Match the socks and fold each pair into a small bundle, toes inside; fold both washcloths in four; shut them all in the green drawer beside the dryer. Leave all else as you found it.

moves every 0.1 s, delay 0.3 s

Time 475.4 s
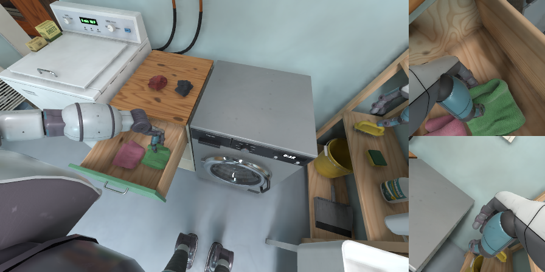C559 R643604331502598517512483598027t521534653i530582654m506582654e649595190 L430706354487589457474455415026t521465653i530419655m506418655e350580301 E517558

L498465492506500497500
L498467494506500498500
L499469496506500498500
L499471496506500498500
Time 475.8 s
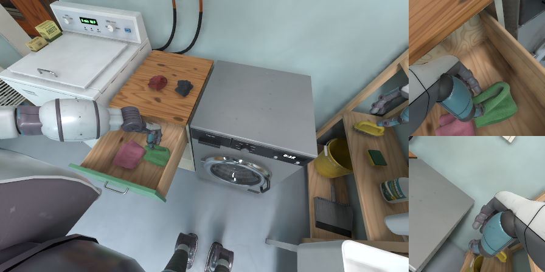C559 R643604331502598517512483598027t521534653i530582654m506582654e649595190 L429691352489594467472465411026t521465653i530419655m506419654e343570296 E517558

L499482497504500498500
L499493498
hold
hold
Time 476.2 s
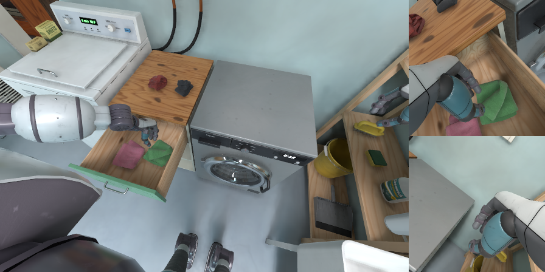C559 R643604331502598517512483598027t521534653i530582654m506582654e649595190 L428679350492597475471474408026t521465653i530419655m506419654e337561290 E517558

hold
hold
L500501500t500504500i500496500m500496500
L500502500t500507500i500493500m500493500
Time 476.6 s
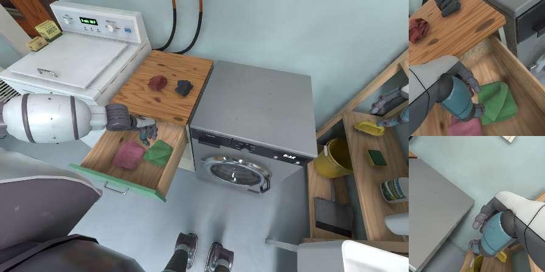C559 R643604331502598517512483598027t521534653i530582654m506582654e649595190 L428677350493597477471476407026t521465653i530419655m506419654e336559289 E517558

L499504500501499500500t500510500i500490500m500490500
L499505500t500511500i500489500m500489500
L499507500501499500500t500512500i500489500m500489500
L500507501501499500500t500512500i500489500m500489500
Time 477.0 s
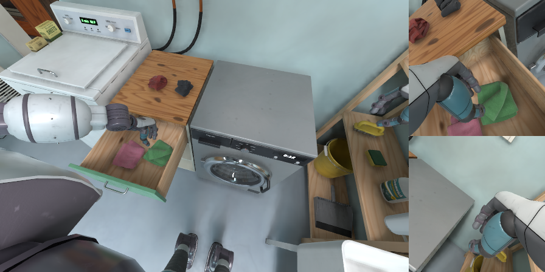C559 R643604331502598517512483598027t521534653i530582654m506582654e649595190 L428677350493597477471476407032t521468653i530416655m506415654e337559289 E517558

L499507500501499500500t500512500i500489500m500489500
L499507501502499500500t500512500i500489500m500489500
L498507500t500512500i500489500m500489500
L499507500501499499500t500511500i500489500m500489500
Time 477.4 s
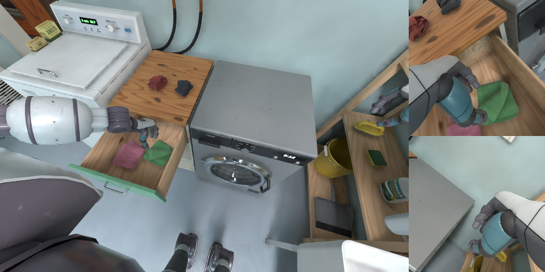C559 R643604331502598517512483598027t521534653i530582654m506582654e649595190 L428680350494597478473477407059t521482653i530402655m506402654e337561289 E517558

L498507500501499499500t500511500i500489500m500489500
L498507501501499500500t500511500i500489500m500488500
L499507501502499500500t500511499m500488500
L500507500t500511498i500493499m500489500
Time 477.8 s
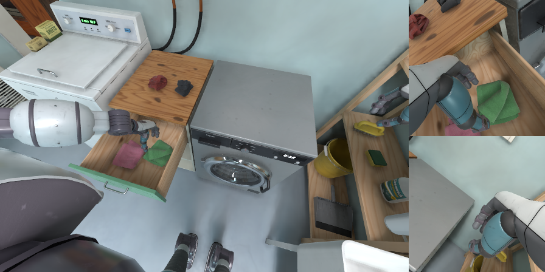C559 R643604331502598517512483598027t521534653i530582654m506582654e649595190 L427682350494598480474479406087t521496653i530388655m506388654e337562289 E517558

L499507500501499500500i500494499
L499507500501498500500i500494499
L499507501
L499507500501499499500
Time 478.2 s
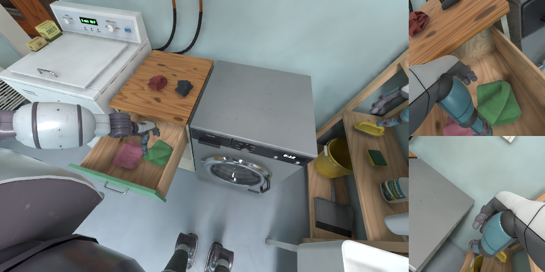C559 R643604331502598517512483598027t521534653i530582654m506582654e649595190 L427685351495598481475481405114t521510653i530377655m506373654e337563289 E517558

L499507501502499499500
L498507500
L499507500501499500500
L499507500501499500500
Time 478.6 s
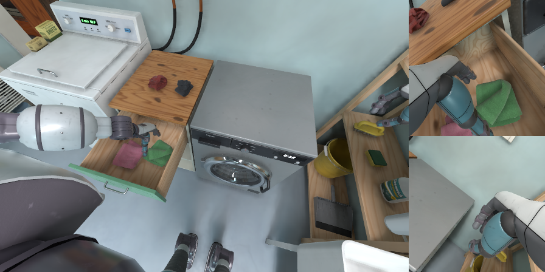C559 R643604331502598517512483598027t521534653i530582654m506582654e649595190 L427688351496598482477482405119t521514652i530370654m506370654e338565289 E517558

L499507500501499500500
L499507500502499500500
L499506501
L499507500501499500500
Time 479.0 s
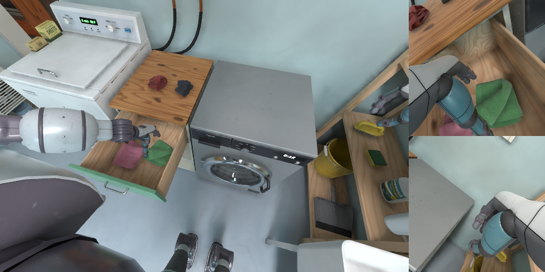C559 R643604331502598517512483598027t521534653i530582654m506582654e649595190 L426691351496599484478484404119t521514651i530371654m506370654e338566289 E517558

L498507501501498500500
L499507500
L499506501501499499500
L500506500
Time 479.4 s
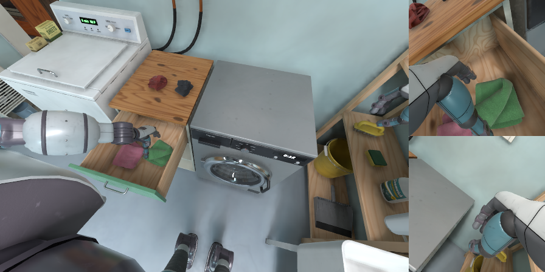C559 R643604331502598517512483598027t521534653i530582654m506582654e649595190 L426694351497599486479486403119t521514651i530371654m506370654e339568289 E517558

L499505500501499500500
L499503500
L499501500501500500500
L500501500
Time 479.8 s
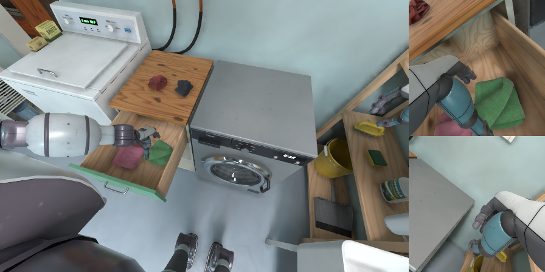C559 R643604331502598517512483598027t521534653i530582654m506582654e649595190 L425696351498599487481487403119t521514651i530371654m506370654e339569289 E517558

hold
hold
hold
L500502501
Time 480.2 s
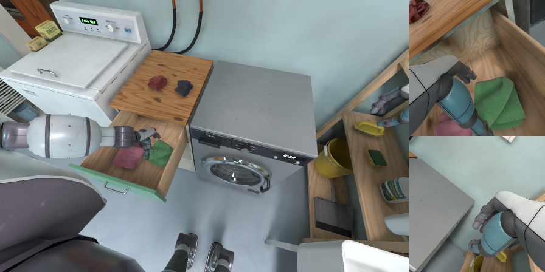C559 R643604331502598517512483598027t521534653i530582654m506582654e649595190 L425697351498599488481488403119t521514651i530371654m506370654e339570289 E517558

L500504501e502500504
L500507500
L500509500
L500513500
L501514500
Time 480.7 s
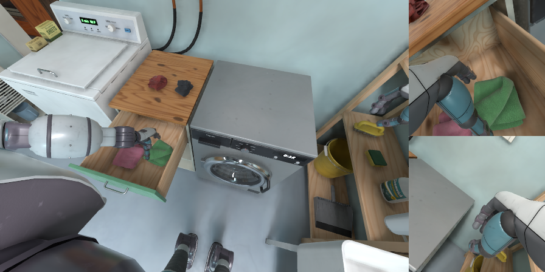C559 R643604331502598517512483598027t521534653i530582654m506582654e649595190 L425698352498599488481488403119t521514651i530371654m506370654e339570289 E517558

L501514501
L500513500
L500513501
L500514500
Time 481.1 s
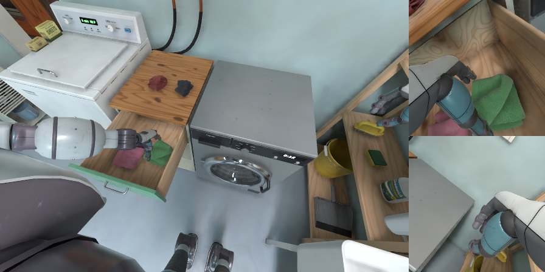C559 R643604331502598517512483598027t521534653i530582654m506582654e649595190 L425703352498599488481488403119t521514651i530371654m506370654e341573290 E517558

L501514501
L500513501
L500512501
L500511500
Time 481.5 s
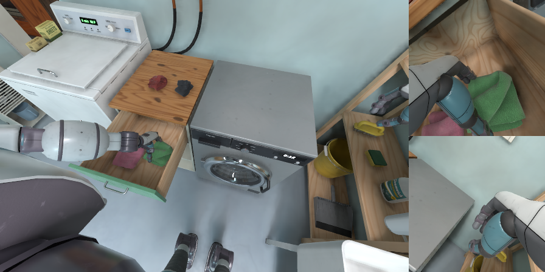C559 R643604331502598517512483598027t521534653i530582654m506582654e649595190 L425709352498599488481488403119t521514651i530371654m506370654e342577291 E517558

L500509500
L500506500
L500504500m500499500
hold
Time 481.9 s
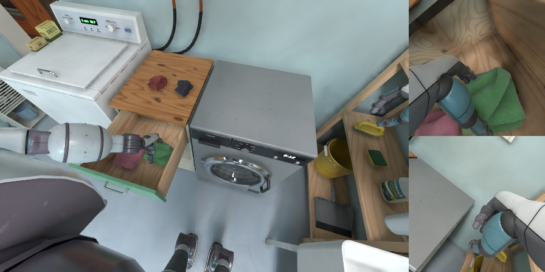C559 R643604331502598517512483598027t521534653i530582654m506582654e649595190 L425713352498599488481488403119t521514651i530371654m506370654e344580291 E517558

Lm500498500
hold
Li500499499
hold
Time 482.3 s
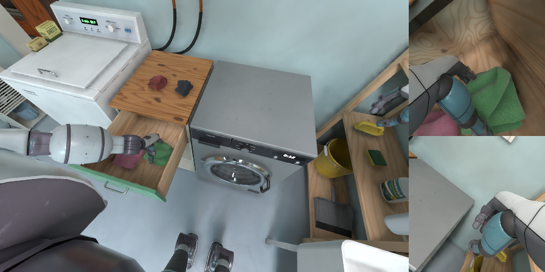C559 R643604331502598517512483598027t521534653i530582654m506582654e649595190 L425714353498599489481489402119t521514651i530371654m506371654e344581291 E517558

Lm500497500
Li500497499
Li500496499
Li500496498
Li500496499m500496501
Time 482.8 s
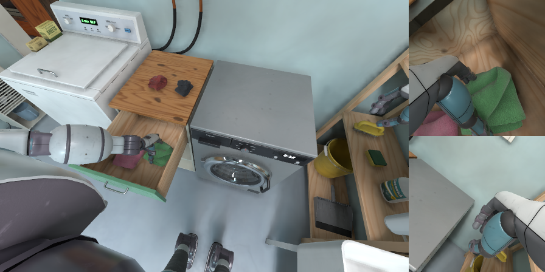C559 R643604331502598517512483598027t521534653i530582654m506582654e649595190 L425714353498599490481489402119t521514651i530373654m506371654e344581291 E517558

hold
hold
hold
Li500501500
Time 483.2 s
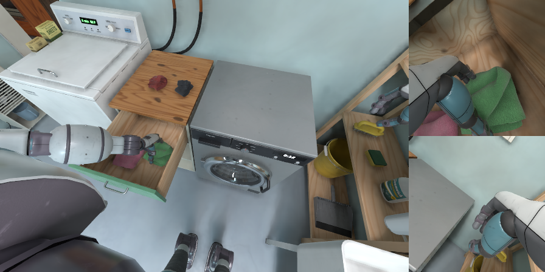C559 R643604331502598517512483598027t521534653i530582654m506582654e649595190 L425714353498599490481489402119t521514651i530368653m506370655e344581291 E517558

Lm500497499
hold
Li500501500
Li500502501
hold
Li500502501
Li500502500
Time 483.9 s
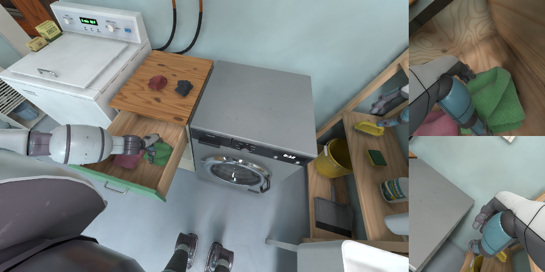C559 R643604331502598517512483598027t521534653i530582654m506582654e649595190 L425714352498599490481489402119t521514651i530369652m506369654e344581291 E517558

Li500503500
Li500504501
Li500505502
Li500506502
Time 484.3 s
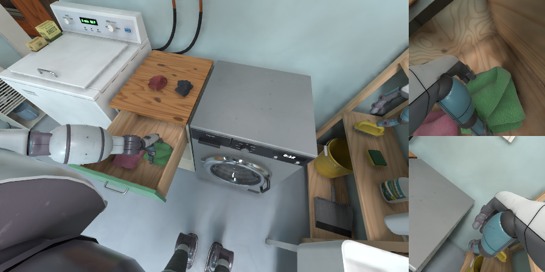C559 R643604331502598517512483598027t521534653i530582654m506582654e649595190 L425714353498599490481489402119t521514651i530370653m506369654e344581291 E517558

Li500507502m501498500
Li500507501
Li500507501
Li500507502m500498500
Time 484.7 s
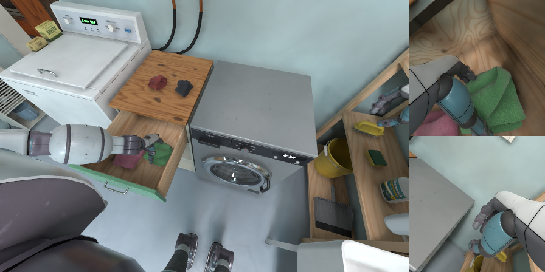C559 R643604331502598517512483598027t521534653i530582654m506582654e649595190 L425714353498599490481489402119t521514651i530375654m506370654e344581291 E517558

Li500509502
Li500509502
Li500505501
Li500504501
Lt500492502i500502501m499501501
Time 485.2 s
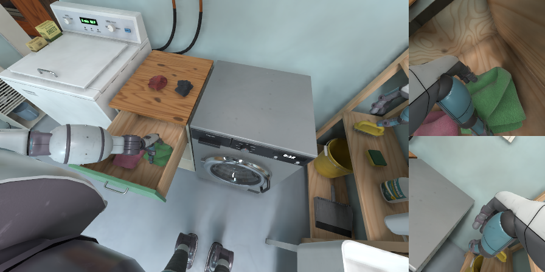C559 R643604331502598517512483598027t521534653i530582654m506582654e649595190 L425714353498599490481489402118t521514651i529381656m506370654e344581291 E517558

L500501501496500501500t500489502i500501499m499506500
L500499502494500501500t500486501i500503498m500509500
L500500503494500501500t500487500i501504498m500512500
L500500503495500501500t500489500i501506499m500512500
L500501503t500495500i500504500m500512500
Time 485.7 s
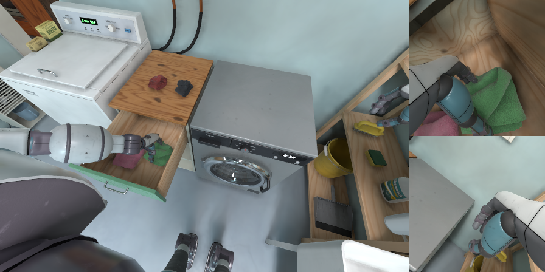C559 R643604331502598517512483598027t521534653i530582654m506582654e649595190 L426714353497599488481488403108t521506653i529384656m506372654e344581292 E517558

L500501503497500500500t500495500i500505500m500512500
L501501503497500500500t500494500m500501500
L501500504496500501500t501482500i500511500m500502500
L501500504496500501500t501473498i500517500m500506500
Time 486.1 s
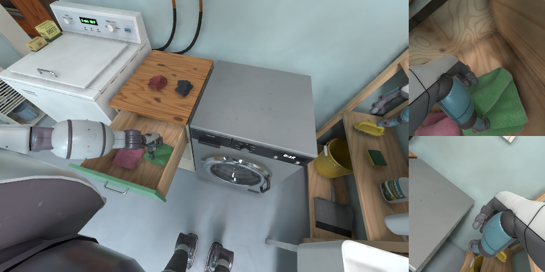C559 R643604331502598517512483598027t521534653i530582654m506582654e649595190 L426713354497599483481483403086t521494653i530389655m506386654e345580293 E517558

L501500504496500501500t501478498i500515499
L501500504t500489498i500510499m500508500
L501500504497500501500t500497500i500506499m500508500
L500500504496500501500t499502501
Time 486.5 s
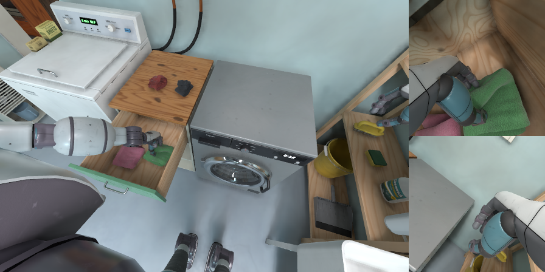C559 R643604331502598517512483598027t521534653i530582654m506582654e649595190 L426713355496598479481479404056t522474653i530402655m506392654e346580295 E517558

L501500505496500500500t499503501i500501500
L501500505496500500500i500501500m500503500
L501500504496500501500t500502500
Lt500502501i500500501
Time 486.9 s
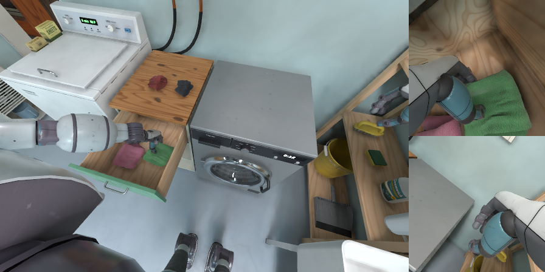C559 R643604331502598517512483598027t521534653i530582654m506582654e649595190 L426713357495597475482474405042t522468652i530410654m506401654e348581297 E517558

L500500502498500500500
L500500501499500500500t500509501i500494501m500501501
Lt500512500i500490500m499497501
Lt500514500i500485500m499492501
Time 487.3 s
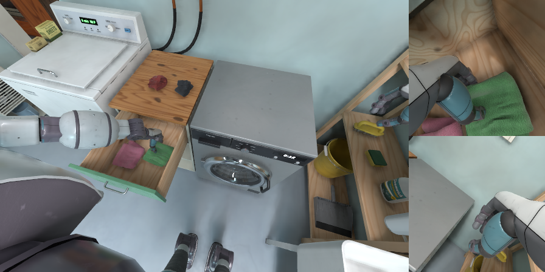C559 R643604331502598517512483598027t521534653i530582654m506582654e649595190 L427713358494595471482470406044t521471653i530410654m506403654e349581299 E517558

Lt500513500i500482499m499487500
L500500500t500510500i500483499m500487500
Lt500506500i500486499m500490500
Lm500493500
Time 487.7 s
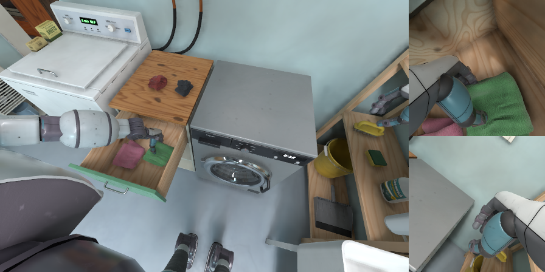C559 R643604331502598517512483598027t521534653i530582654m506582654e649595190 L427712358494595470482470407063t521484653i530400655m505399655e349581299 E517558

Lm500496500
Li501496500m501498500
Lt500498500i501499500
L500501502498500500500t500496500i500506501m500504500
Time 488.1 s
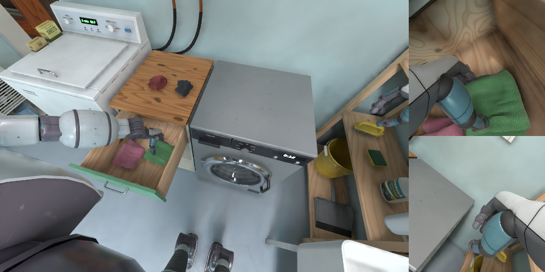C559 R643604331502598517512483598027t521534653i530582654m506582654e649595190 L427712359494595471482470406083t521491653i529388654m505388654e349581299 E517558

L501499505497500500500i500507501m500509500
L501498507496500501500t500496500i500507500m500505500
L501497507t500497500i500505500m500505500
L501497508500500500500i500505500m500504500
L501499508503501499500t500496500i500503500m500503500
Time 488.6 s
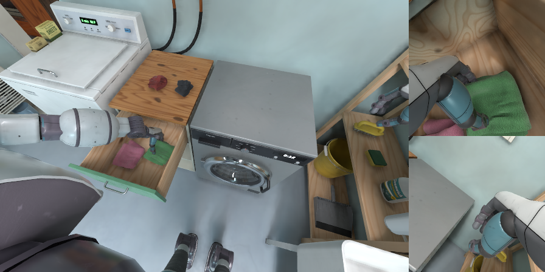C559 R643604331502598517512483598027t521534653i530582654m506582654e649595190 L427712360494595469482468407074t521488653i530393655m506394654e349580300 E517558

L502500508504500499500t500501500i500501500m500501500
L503500509505500499500t500499500i500501500m500501500
L503499509505500499500t500501500
L502499509505500499500
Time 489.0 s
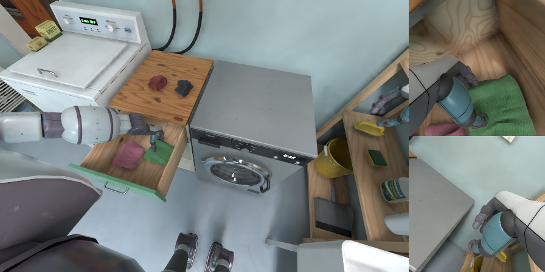C559 R643604331502598517512483598027t521534653i530582654m506582654e649595190 L427711363494595470481469407066t521485653i530399655m506398654e350581301 E517558

L502498508507500499500
L502496508509500499500
L502494507510500498500
L502492506510500498500
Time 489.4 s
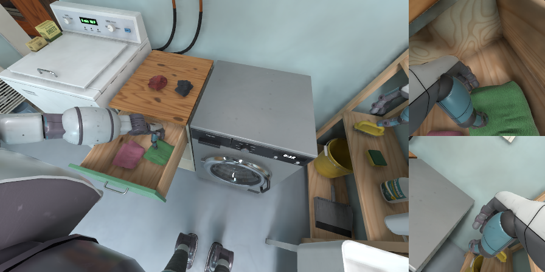C559 R643604331502598517512483598027t521534653i530582654m506582654e649595190 L428710367496597476481476405066t521486653i530399655m506398654e350582300 E517558

L501489500510500498500
L501485495511500498500
L498483491511500498500
L498483490511500498500
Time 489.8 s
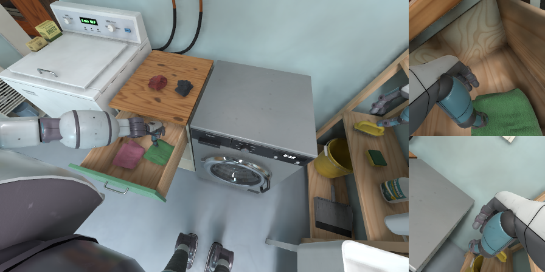C559 R643604331502598517512483598027t521534653i530582654m506582654e649595190 L430708370498599489481489403066t521486653i530399655m506398654e349582298 E517558

L499488493507500498500
hold
hold
hold
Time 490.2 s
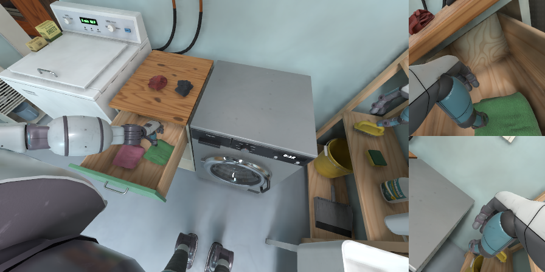C559 R643604331502598517512483598027t521534653i530582654m506582654e649595190 L429701367501600504480504402066t521486653i530399655m506398654e344580292 E517558

hold
L499495496t500503500i500496500m500497500
L498490492500501500500t500507500i500493500m500493500
L497483488t500510500i500490500m500490500
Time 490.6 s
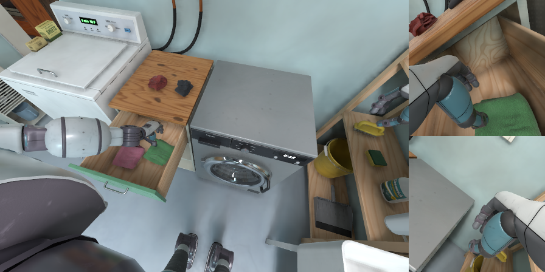C559 R643604331502598517512483598027t521534653i530582654m506582654e649595189 L429701367501600505481505402066t521486653i530399655m506398654e343579290 E517558

L496478486499501500500t500511500i500489500m500489500
L496473485499501500500t500511500i500489500m500489500
L496470486499502501500t500511500i500489500m500489500
L497469488t500509500i500491500m500491500
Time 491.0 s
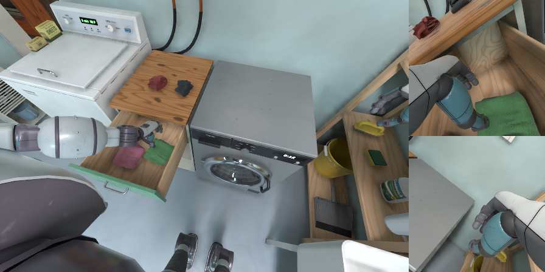C559 R643604331502598517512483598027t521534653i530582654m506582654e649595190 L428696364501600505480505402082t521493653i530391655m506390654e341576289 E517558

L499467492499502500500m500495500
L499466494500502499500
L501462498502503499500
L502458499503503499500m500494499
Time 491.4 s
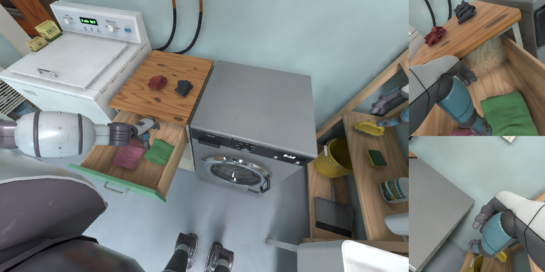C559 R643604331502598517512483598027t521534653i530582654m506582654e649595190 L427684358501600504478504403108t521506653i530377655m506378655e337566286 E517558

L502461498502503500500m500494499
L502462498502502500500
L502464499502502499500
L502467498502503499500m500501500
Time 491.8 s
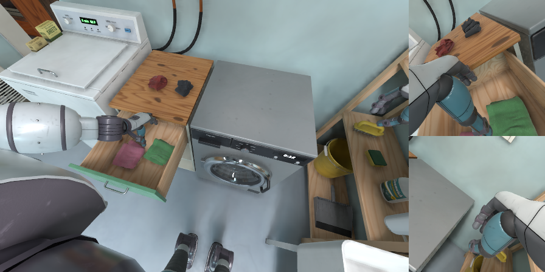C559 R643604331502598517512483598027t521534653i530582654m506582654e649595190 L427669357502600506475506404110t521507653i530377655m506378655e333555283 E517558

L502470499502503499500
L504474502502502499500
L506478507
L510480515502500500500
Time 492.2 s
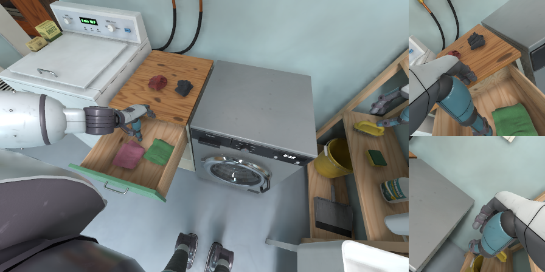C559 R643604331502598517512483598027t521534653i530582654m506582654e649595190 L428655356503600509471510405111t521507653i530377655m506375654e331545279 E517558

L512480522502500499500
L513482529502500499500
L513483533502500499500
L515484536502500499500
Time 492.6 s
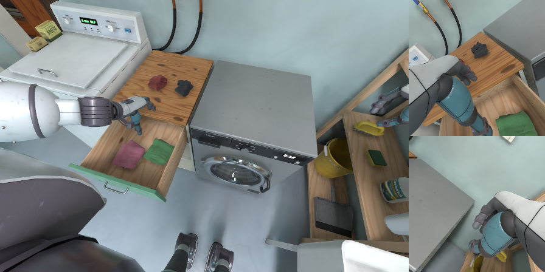C559 R643604331502598517512483598027t521534653i530582654m506582654e649595190 L431646360504599512470512405110t521507653i530377655m506376655e330542278 E517558

L514485537502500500500
L512486537503500500500e510518518
L510489535e510512519
L507489534e510512517
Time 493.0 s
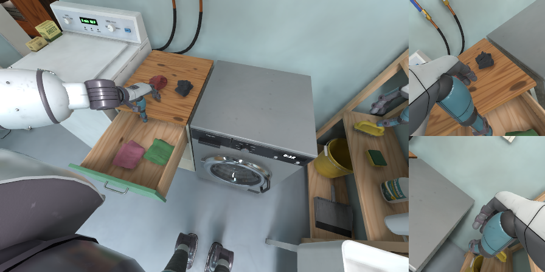C559 R643604331502598517512483598027t521534653i530582654m506582654e649595190 L437639374505599514470515406110t521507653i530377655m506376655e332548283 E517558

L506490533e509514515
L505491533e510514515
L505492534e510512516
L504493532
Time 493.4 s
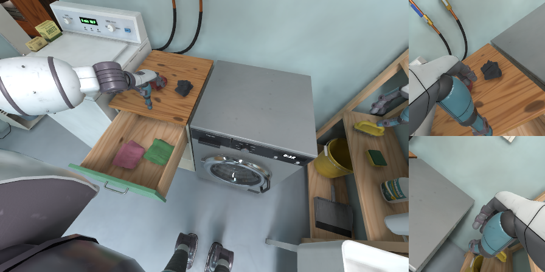C559 R643604331502598517512483598027t521534653i530582654m506582654e649595190 L440634388505599516470517406110t521507653i530377655m506376655e336555290 E517558

L503496528
L502495523
L501496517501499499500
hold
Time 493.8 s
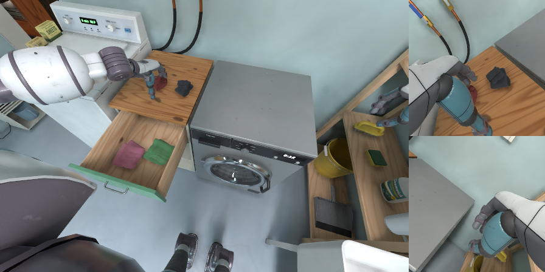C559 R643604331502599517512483598027t521534653i530582654m506582654e649595190 L442632401505599516470516406110t521507653i530377655m506376655e341560297 E517558

L500500502
L500500500
hold
hold
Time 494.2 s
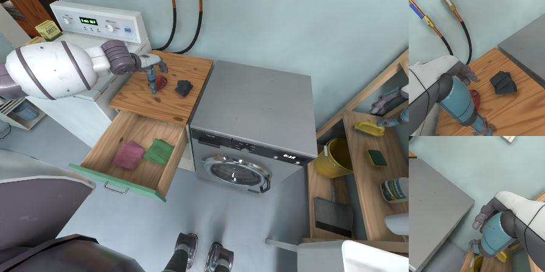C559 R643604331502598517512483598027t521534653i530582654m506582654e649595190 L443630406506599516471517406110t521507653i530377655m506376655e343562300 E517558

L504500503t500498500i500502500m500502500
L508501506501500500500t500496501i500503501
L514501510t500500499i500501500m500501500
L517502512502499500500t500498500i500501500m500501500
L521502513502499500500t500493501i500505500m500503500
L521504514503499499500t500501500i500499500m500501500
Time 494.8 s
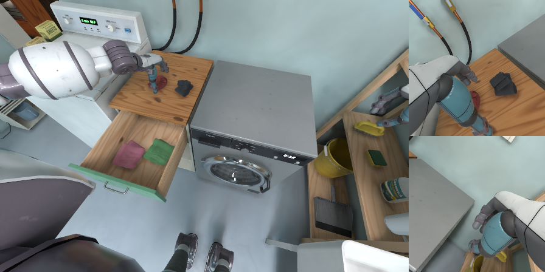C559 R643604331502598517512483598027t521534653i530582654m506582654e649595190 L444630408506598517471518406107t521506654i530378655m506378654e345564301 E517558

L521505514503499499500t500502500i500499500
L520506513503499499500t500504499
L519507512503499500500
L516508511503499500500
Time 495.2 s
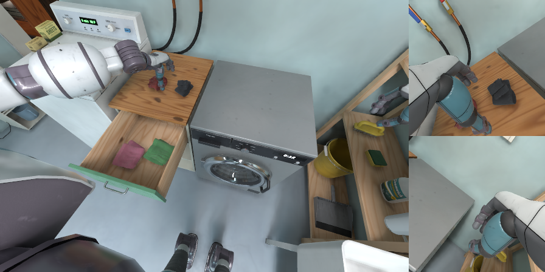C559 R643604331502598517512483598027t521534653i530582654m506582654e649595190 L452631413506598519472520406100t521501654i530381655m506380654e350569307 E517558

L515509510503499499500e513510510
L513509509
L511509508502499499500
L510510506503499499500
